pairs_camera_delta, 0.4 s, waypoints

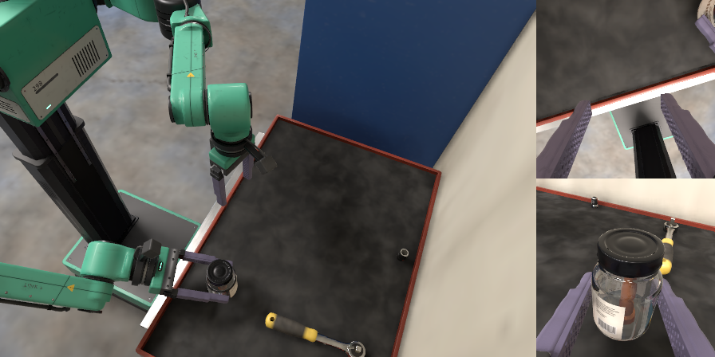R -87 204 780, 94 23 25, -5 83 -56, 59. L -67 16 796, -4 56 83, -61 65 -46, 70. Camera 818, 3 -56 -83

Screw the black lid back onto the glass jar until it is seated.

R: position x=-1 y=+17 z=+11 rotation rx=+0.4 ry=-0.5 rz=+0.1 grip=-10 | L: position x=+0 y=+0 z=+0
